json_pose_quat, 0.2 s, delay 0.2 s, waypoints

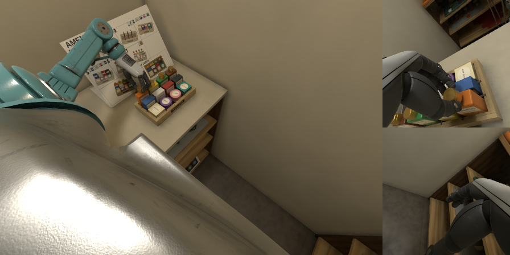R 138 -321 735, 0 0 -100, 88 -48 0, 96, tips 15 -12 123, 21 106 124, 4 106 125. L 331 530 976, -1 -1 -100, -33 95 -1, 20, tips 16 -29 125, 24 -64 125, 6 -64 125. Base. Head 40 58. Camera 85 44 1472, 40 34 -85, 65 -76 0
{"right": {"position": [0.138, -0.321, 0.735], "rotation": [0.000, -0.860, -0.511, 0.002], "gripper": 0.096, "thumb": [0.015, -0.012, 0.123], "index": [0.021, 0.106, 0.124], "middle": [0.004, 0.106, 0.125]}, "left": {"position": [0.331, 0.530, 0.976], "rotation": [0.005, 0.165, -0.986, 0.006], "gripper": 0.020, "thumb": [0.016, -0.029, 0.125], "index": [0.024, -0.064, 0.125], "middle": [0.006, -0.064, 0.125]}, "base": [0.000, 0.000, 0.000], "head": [0.702, 1.016]}

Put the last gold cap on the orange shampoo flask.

{"right": {"rotation": [-0.002, -0.858, -0.514, 0.003]}, "left": {"position": [0.330, 0.529, 0.974], "rotation": [0.006, 0.340, -0.941, 0.003], "gripper": 0.023, "thumb": [0.016, -0.027, 0.125], "index": [0.024, -0.067, 0.125], "middle": [0.006, -0.065, 0.125]}, "head": [0.699, 1.015]}
